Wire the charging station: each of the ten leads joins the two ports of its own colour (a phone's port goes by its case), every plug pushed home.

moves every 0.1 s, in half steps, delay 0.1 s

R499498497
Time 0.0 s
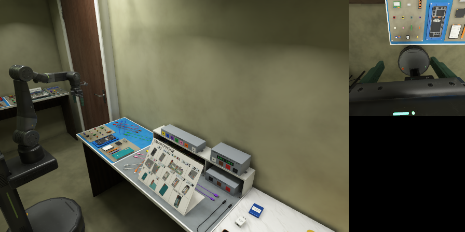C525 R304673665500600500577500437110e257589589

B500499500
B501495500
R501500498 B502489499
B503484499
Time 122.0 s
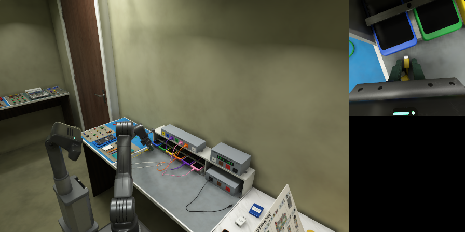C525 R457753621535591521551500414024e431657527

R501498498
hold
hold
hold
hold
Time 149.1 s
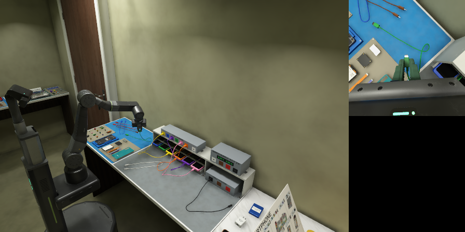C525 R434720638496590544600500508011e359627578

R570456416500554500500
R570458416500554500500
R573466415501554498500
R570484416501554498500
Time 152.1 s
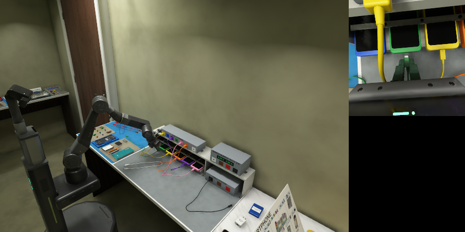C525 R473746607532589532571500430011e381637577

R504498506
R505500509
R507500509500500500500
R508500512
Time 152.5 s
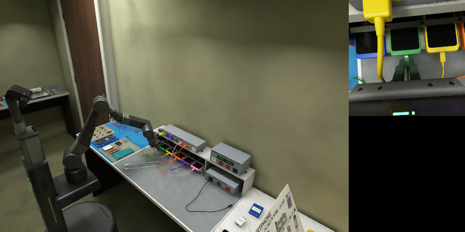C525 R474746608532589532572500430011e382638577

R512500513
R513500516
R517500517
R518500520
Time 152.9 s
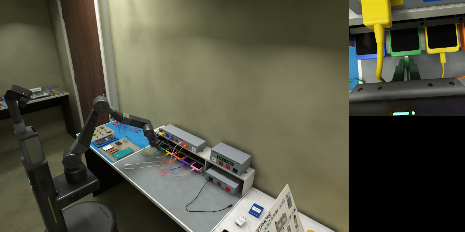C525 R475746609530590531572500430011e383638578

R499500502500500500500
R501500503501500496500
hold
hold
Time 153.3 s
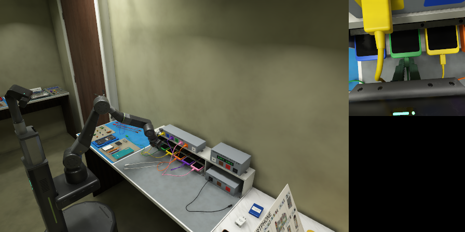C525 R475746609530590531572500430011e383638578

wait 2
R500500504503500497500
R499500502
R498500499
hold
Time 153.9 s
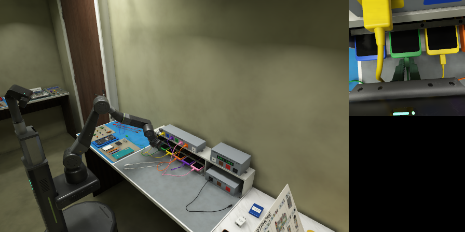C525 R475746609531589532572500430011e382638578

hold
R497500501500500500513
hold
hold
hold
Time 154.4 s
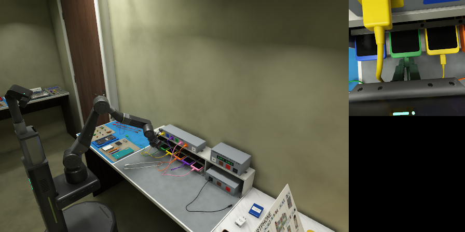C525 R475746609531589532572500430015e382638578

hold
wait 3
R489482489
R481462482
R476432484500498500500
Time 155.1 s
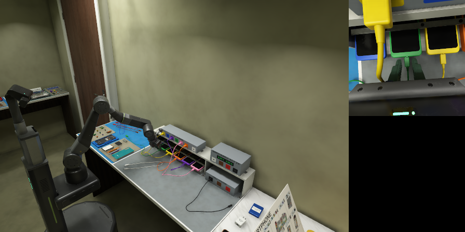C525 R474743608531589532572500430024e379636576

R476410490500496500500
R481392499500496500500
R484386509497494501500
R475394520497488501500
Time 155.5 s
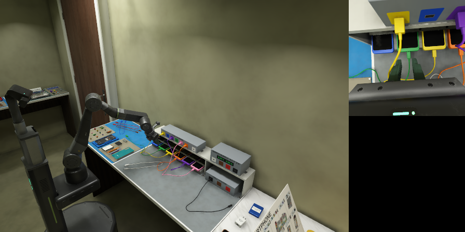C525 R470723606531589533573500432024e368630572

R463412533499482502500
R440456551497470503500
R421498567495460502500
R414528575494458504500
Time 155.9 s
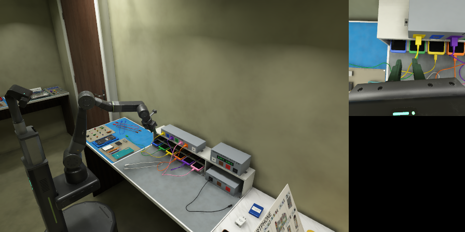C525 R462708613525590535582500443024e361627571

R416540576494458504500
R416546574495456502500
R415548571495456502500
R415548571495458502500
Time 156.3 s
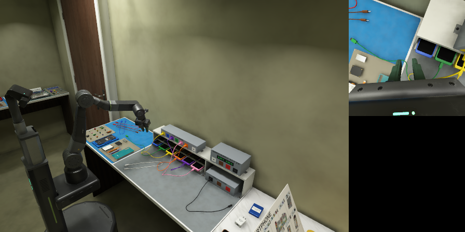C525 R441718632509593536597499477024e357627577

R417546572493458501500
R417544572494458500500
R414546573496458500500
R415546571496458500500
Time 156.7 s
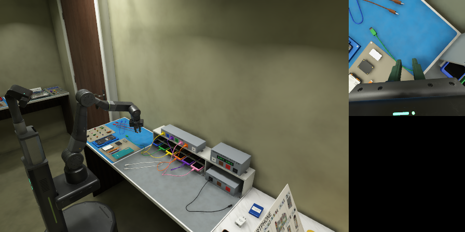C525 R422728648497595533600499510024e356628585

R420544571494458498500
R424542564494462498500
R432536557496466499500
R445530547498472499500
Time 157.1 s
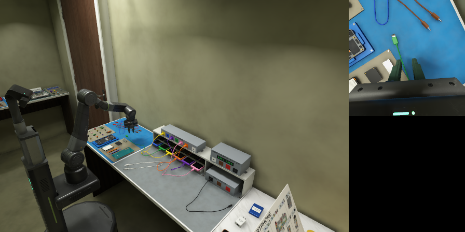C525 R407738662490596527593499536024e354631594

R455522538498478499500
R468516526498484499500
R479510515498490499500
R489504506500494500500
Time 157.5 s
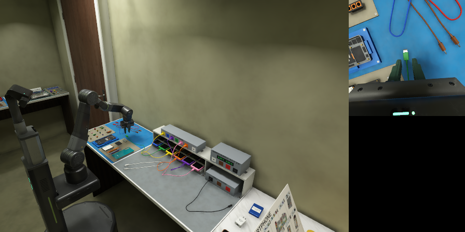C525 R397743671487597522585500553024e353634601

hold
R501498498
hold
hold
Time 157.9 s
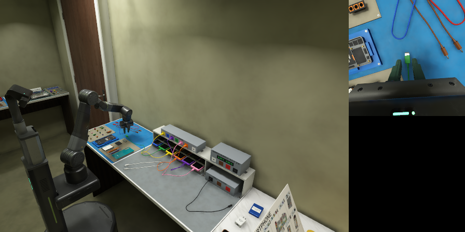C525 R395744672486597522584500555024e353634602

hold
hold
R501498496
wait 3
R499512497500502500500
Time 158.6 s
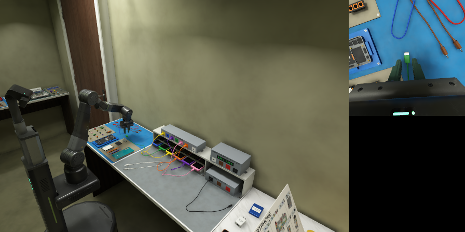C525 R396744672486597522584500555024e353634602

R498526499
R498534499
R499534497
R501528498500502500500
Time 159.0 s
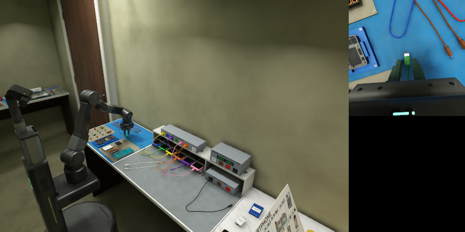C525 R395750672486597522584500554024e354635604

R499518497
R498510499500500500500
hold
hold
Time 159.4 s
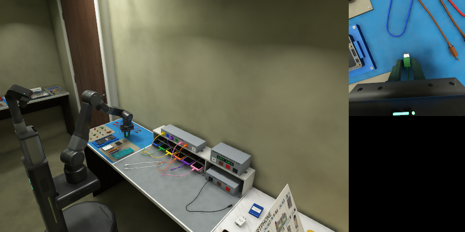C525 R395754672486597522584500554024e356637606

R499498497500500500476
hold
hold
hold
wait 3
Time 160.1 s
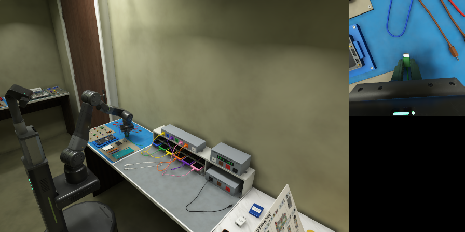C525 R395754672486597522584500554015e356637606

hold
R501478498
R505456493500502500500
R526442474500510500500
R550440456502518501500
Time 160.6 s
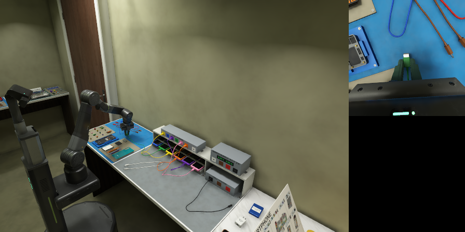C525 R397748671486597522585500552015e355635604

R568442437502526501500
R579446428502530501500
R582448425502532501500
R584450424500532500500
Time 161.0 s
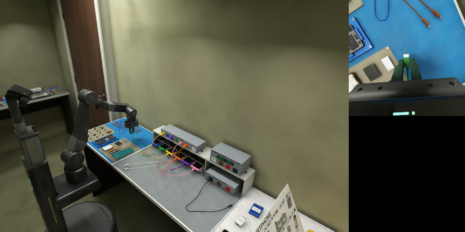C525 R412735657490596526594500534015e356631593

R583450423500532500500
R582450425501532498500
R582450425501532498500
R582448425503532499500
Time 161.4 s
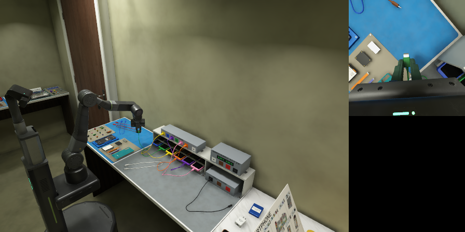C525 R431724640497596528600500509015e359629584

R582448425502532501500
R582450425500532500500
R584456424501532498500
R585464422503532499500
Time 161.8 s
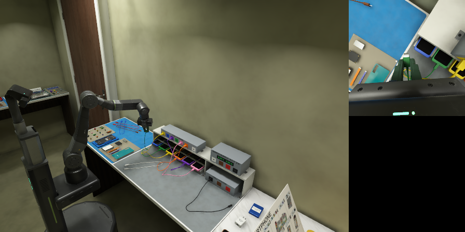C525 R450713624504595529599500485015e363629578

R588472421503534499500
R588480421501536498500
R589490419501536498500
R589496419501534498500
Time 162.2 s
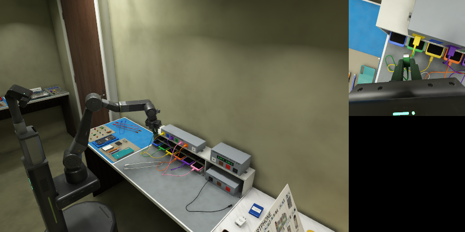C525 R470708606512595529591500459015e372632574

R589498419501534498500
R584500424501534496500
R574514435501528496500
R562526452501522498500
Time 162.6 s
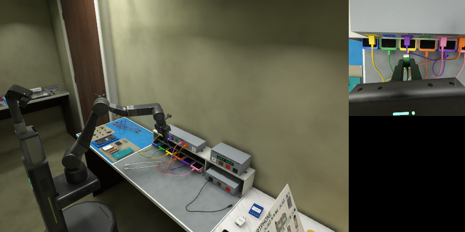C525 R490709589520594526578500437015e385638570

R549528485501514498500
R537522515499506497500
R526514526498502499500
R518508520
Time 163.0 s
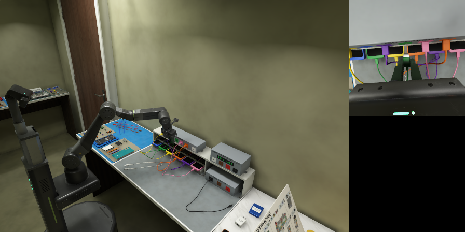C525 R501715588523594523572500430015e396646571

R507502509
hold
R497498501
hold
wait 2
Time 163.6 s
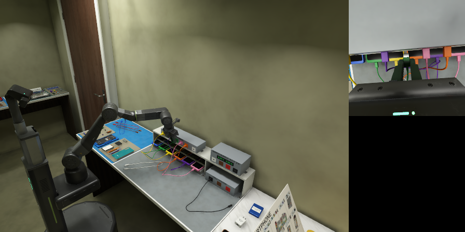C525 R503716589523594524572500430015e397648571

R496496500
R493496501
hold
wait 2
R500498500499500502500
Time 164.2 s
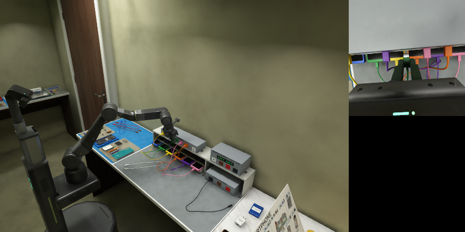C525 R502715589523594524572500430015e396647571

R503498503497500503500
R504500506496500505500
R503498508497500503500
R506498507
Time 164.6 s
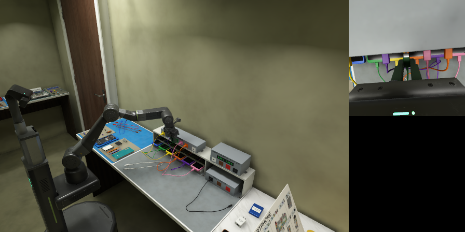C525 R504716590520596521572500430015e399650573

R506496507
R507498509
R507498509
R509498510
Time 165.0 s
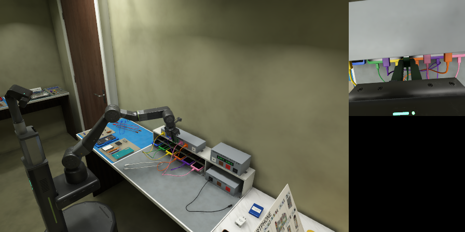C525 R505715591519596521572500431015e401651574

R512498513
R514500514
R512500513
R515500517
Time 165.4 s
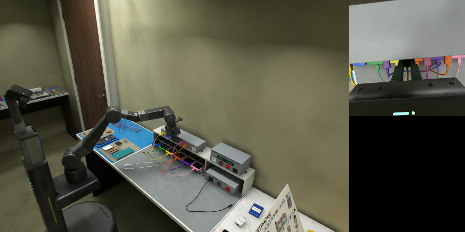C525 R505715592518596520572501430015e402653574

R501500503500500500500
R501500503501500496500
hold
hold
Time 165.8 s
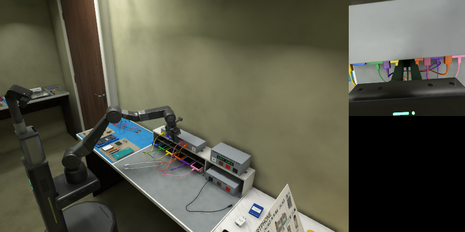C525 R505715592518596519572501430015e402653575

hold
hold
R501500503504500495500
R499500502
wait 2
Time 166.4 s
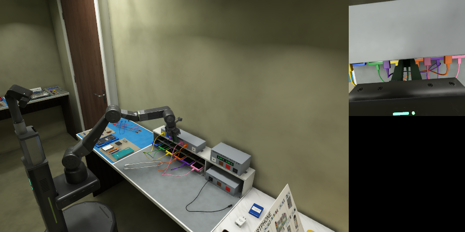C525 R505715592520596521572500430015e401652574

R497498501500500500500
hold
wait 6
R496498499500500500510
R496498499500500500509
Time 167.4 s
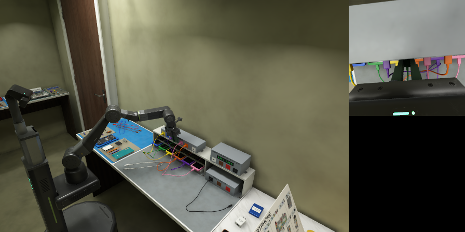C525 R505715592520596521572500430015e401652574

hold
hold
hold
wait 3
R489482491501500498500
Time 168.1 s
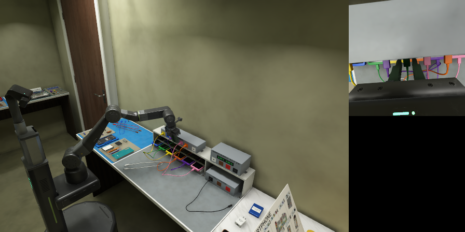C525 R505715592520596521572501430024e401652574

R476466486501498498500
R450462501501494498500
R425472526500492500500
R406482551500488500500
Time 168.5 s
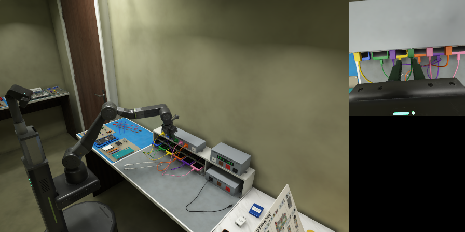C525 R498710592520596522574500432024e395646572

R398494565500486500500
R396498570498486499500
R395498572497484501500
R395500572499484502500
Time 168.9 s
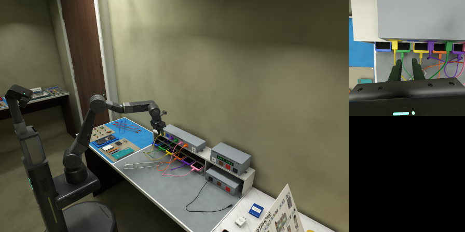C525 R476708606518596523580499440024e378635575

R396502570502486501500
R394506570500486500500
R394510571499484502500
R397514573499484502500
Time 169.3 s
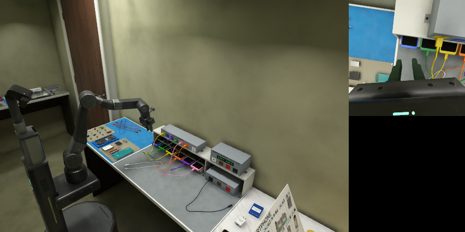C525 R453710622515596525587499450024e362628576

R403518575500484500500
R411520583500484500500
R418518592502486501500
R427520600501486503500
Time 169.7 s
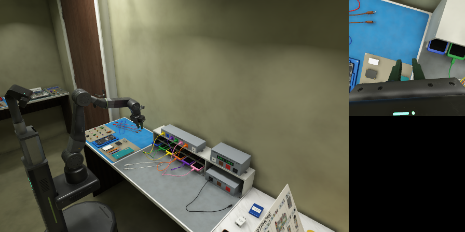C525 R432714640512596526592499461024e352626578

R437520604499484502500
R443520609500484500500
R445518609502486501500
R445518609502486501500
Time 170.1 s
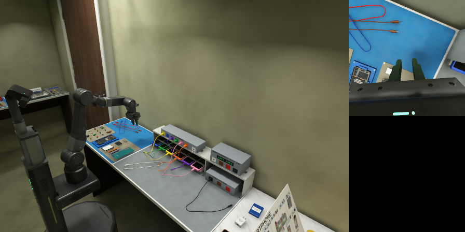C525 R416719666508596526596500473024e350629590

R445518609500484500500
R445520609500484500500
R445520609502486501500
R444524607502486501500
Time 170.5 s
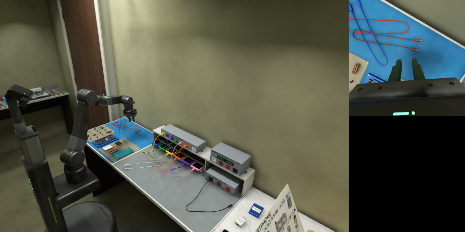C525 R406723688505596527598499483024e350633601

R445528605500486500500
R447532604500486500500
R449536605502486501500
R447540604502486501500
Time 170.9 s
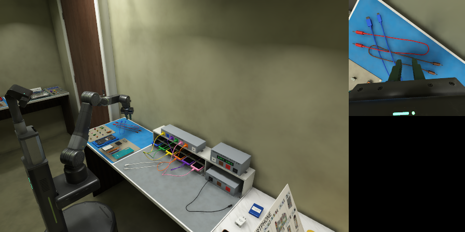C525 R394730712502596527600500493024e349643618

R448540602502486501500
R452536593502486501500
R457532584501488498500
R465526570501490498500
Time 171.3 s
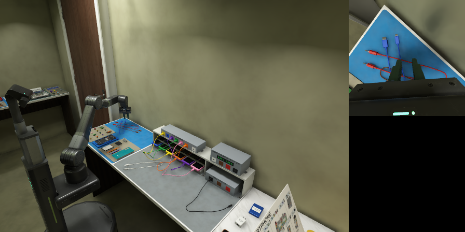C525 R382739734499596527600500504024e347657635

R471522555502492501500
R481514537502494501500
R488508523
R494502510
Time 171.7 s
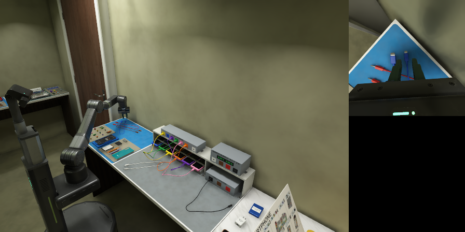C525 R377744746498596526600499509024e345669645

hold
hold
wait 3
R503498499
R503498497
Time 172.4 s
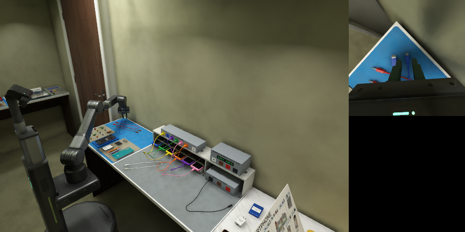C525 R376744747498596527600499509024e344671646

hold
hold
R501496498
hold
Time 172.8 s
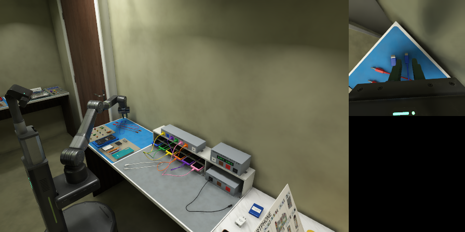C525 R377744747498596527600499509024e345671646

R501506498
R499518497499500502500
R499528497
R499532497
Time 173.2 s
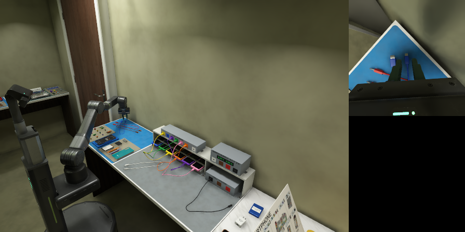C525 R377747747497596526600500509024e345672646

R499528497
R499520497
R500512496
hold
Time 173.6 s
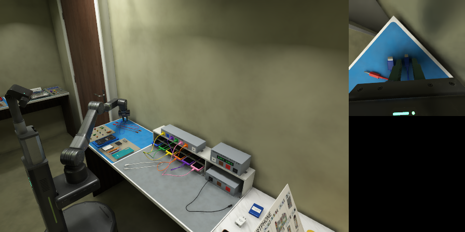C525 R376753747497596526600500509024e345673647

R501498498
R501498498500500500476
R501498498
hold
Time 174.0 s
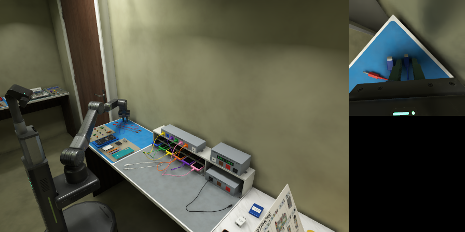C525 R377754747497596526600500509013e345674648

hold
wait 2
R499478497
R500454494
R505426483496506499500
